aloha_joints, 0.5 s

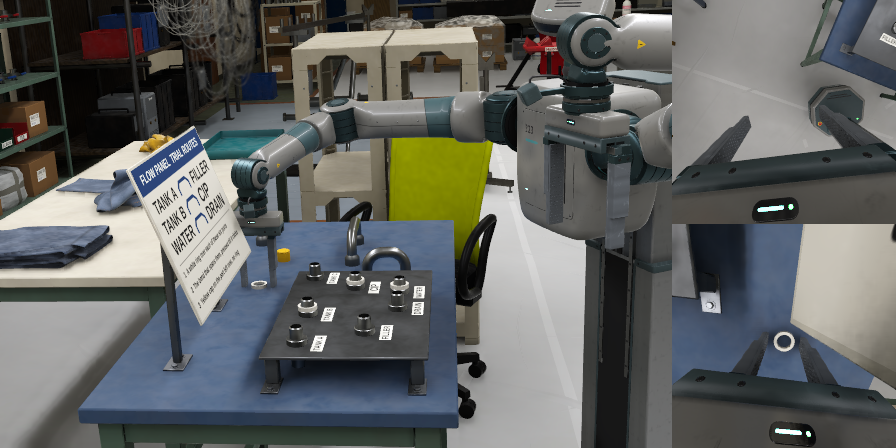R joints 87 52 -99 87 -92 79 -25, 650 -396 14, 0 0 -100, 87 -50 0, 58. L joints 2 117 12 106 120 -95 20, 422 530 350, 0 0 -100, 0 -100 0, 128. Torso joints 698. Base. Camera 1170 1549 725, -33 -90 -28, -93 36 -5
[0.038, 2.046, 0.207, 1.856, 2.097, -1.652, 0.350, 1.00, 1.513, 0.910, -1.719, 1.514, -1.597, 1.376, -0.439, 0.45, 0.698, 0.000, 0.000, 0.000]

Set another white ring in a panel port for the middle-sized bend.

[0.038, 2.046, 0.207, 1.856, 2.097, -1.652, 0.350, 1.00, 1.513, 0.909, -1.719, 1.513, -1.597, 1.378, -0.438, 0.24, 0.698, 0.000, 0.000, 0.000]
